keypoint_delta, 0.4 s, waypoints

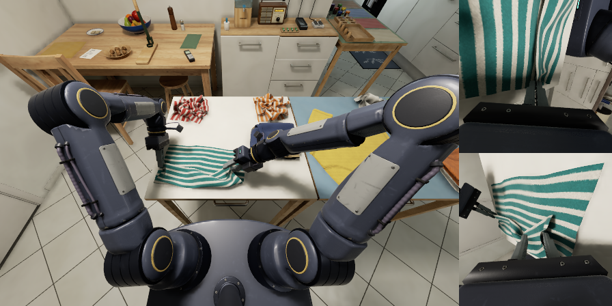R 1 579 316, -70 71 0, 71 70 0, 32. L -280 594 344, 0 76 -65, 0 -65 -76, 2. Base. Head 0 56. Camera 1441, 0 83 56, 100 0 0

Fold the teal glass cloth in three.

R508507499519521501491490501 L500500500500503503500497496 B500500500
